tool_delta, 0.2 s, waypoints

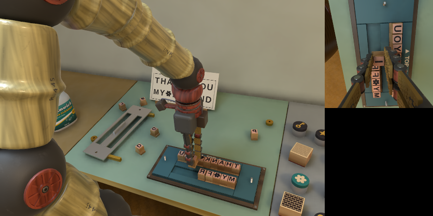R 20 591 586, 0 100 1, 42 -1 91, 21. Base. Camera 675, -7 57 82, 99 11 0

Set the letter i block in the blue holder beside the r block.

R495492523501499500498 B500500500
